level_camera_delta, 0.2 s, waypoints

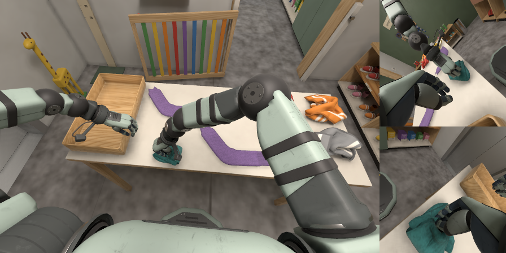R -94 658 274, 25 97 -2, -97 25 5, 0, tips 11 34 103, 18 44 106, 3 47 104, -11 45 102. L -226 562 316, 9 100 2, -99 9 -7, 6, tips 12 -30 105, 18 -48 105, 3 -48 105, -11 -49 102. Base. Head 5 58. Camera 687, 0 85 53, 100 0 0

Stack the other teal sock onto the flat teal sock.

R500500500500500500525t502485501i499515499m500512501r500511500 L500500500500500500501t500501500i501500500m500499499 B500500500
